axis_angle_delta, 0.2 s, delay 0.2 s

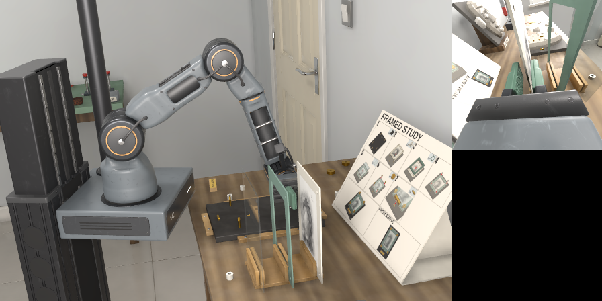R 503 -62 135, 34 -94 0, -94 -34 0, 18. Base. Camera 610 -1325 711, -20 92 -33, 98 19 -8

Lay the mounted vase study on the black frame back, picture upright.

position: 0.0 0.0 0.0; gripper: 0.0
base: 0.0 0.0 0.0
